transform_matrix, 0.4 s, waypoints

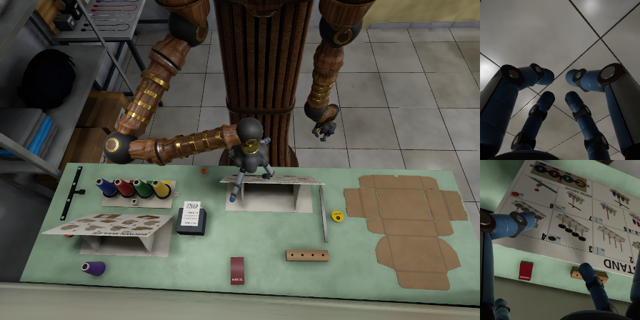R 405 -29 1062, -4 1 -100, 45 89 -1, 96, tips 0 -58 179, 143 0 161, 0 57 178, -146 0 157. L -178 442 425, 0 0 -100, 0 -100 0, 30, tips 0 24 178, 25 0 179, 0 -25 179, -25 0 179. Base. Camera 840 -4 1975, -46 -7 -89, -6 100 -5
right matrix: -0.893 0.448 -0.037 0.405 0.448 0.894 0.010 -0.029 0.038 -0.008 -0.999 1.062; gripper: 0.096; thumb: 0.000 -0.058 0.179; index: 0.143 0.000 0.161; middle: 0.000 0.057 0.178; ring: -0.146 0.000 0.157
left matrix: 1.000 0.000 -0.003 -0.178 0.000 -1.000 -0.002 0.442 -0.003 0.002 -1.000 0.425; gripper: 0.030; thumb: 0.000 0.024 0.178; index: 0.025 0.000 0.179; middle: 0.000 -0.025 0.179; ring: -0.025 0.000 0.179
base: 0.000 0.000 0.000

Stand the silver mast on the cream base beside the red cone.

right matrix: -0.929 0.369 -0.024 0.401 0.369 0.929 0.005 0.122 0.024 -0.004 -1.000 1.061; index: 0.147 0.000 0.156; ring: -0.146 0.000 0.158
left matrix: 1.000 0.000 -0.002 -0.178 0.000 -1.000 0.000 0.442 -0.002 0.000 -1.000 0.425; thumb: 0.000 0.025 0.178
